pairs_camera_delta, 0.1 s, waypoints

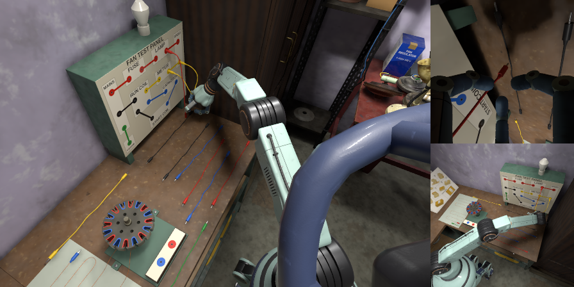R -109 -155 1086, -57 44 69, 26 90 -35, 26, tips 0 -21 133, 19 11 133, -18 10 133. Base. Camera 852, 5 -63 -77

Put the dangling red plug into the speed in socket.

position x=-9 y=+6 z=+11 rotation rx=+0.2 ry=-0.3 rz=+0.2 grip=+1 thumb thumb_x=+0 thumb_y=+0 thumb_z=+0 index index_x=+0 index_y=+0 index_z=+0 middle middle_x=+0 middle_y=+0 middle_z=+0 | base forward=+0 left=+0 turn_left=+0.0
